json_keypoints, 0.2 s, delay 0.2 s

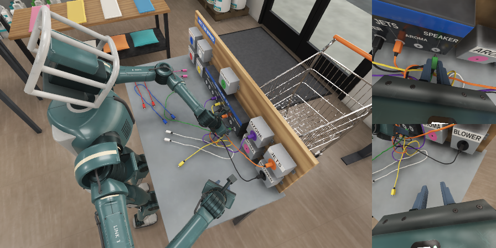R 429 -336 999, 50 41 -76, 64 -77 0, 32. L 607 -53 920, 65 0 -76, -1 -100 0, 14. Base. Camera 188 -544 1824, 20 54 -82, 94 -34 1
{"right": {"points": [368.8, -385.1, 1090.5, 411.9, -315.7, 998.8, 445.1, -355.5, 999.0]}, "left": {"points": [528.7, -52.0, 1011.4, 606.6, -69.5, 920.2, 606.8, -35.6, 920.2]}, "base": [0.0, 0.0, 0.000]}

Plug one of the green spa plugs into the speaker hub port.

{"right": {"points": [368.7, -385.0, 1090.5, 411.7, -315.5, 998.9, 445.0, -355.3, 999.0]}, "left": {"points": [531.7, -51.8, 1001.3, 609.4, -62.1, 909.8, 609.5, -42.1, 909.8]}}
